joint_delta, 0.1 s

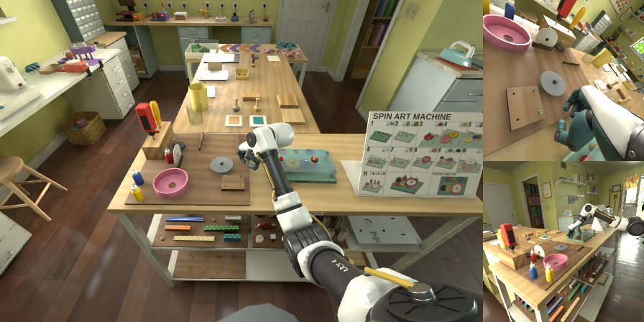R joints 32 14 87 26 -82 -19, 592 -283 55, 2 0 -100, 94 35 2, 9, tips 17 30 107, 18 64 108, 7 43 74, -10 41 66, -21 39 59. Torso joints 390. Base. Head -23 42. Camera 76 -36 617, 67 -29 -69, -39 -92 0

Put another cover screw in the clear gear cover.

R476460532460491509499t500500500i500500500m500500500r500500500l500500500 B500500500
